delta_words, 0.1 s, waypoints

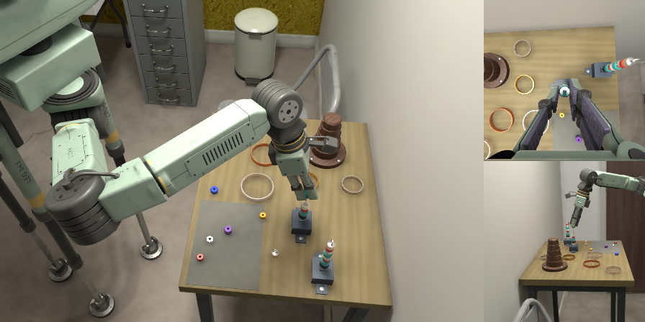R 145 726 534, 33 94 -5, -15 0 -99, 18. Base. Camera 875, 1 77 64, 100 -1 0

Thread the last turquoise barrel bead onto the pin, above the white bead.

R down 32 tipaway 0 close 4 B500500500
